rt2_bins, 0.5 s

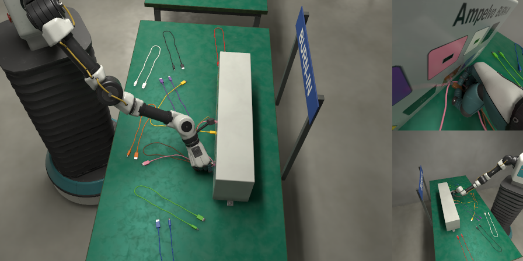R 391 -669 -6, 29 -5 -95, -16 -99 0, 0, tips 17 39 104, 18 59 106, 6 45 63, -10 43 56, -22 42 51. Base. Camera -49 -1307 1344, 29 50 -82, 88 -47 3

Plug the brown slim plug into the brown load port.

0 124 131 141 128 128 121 255 129 132 123 129 124 124 128 128 128 128 128 128 128 128 128 128 128 128
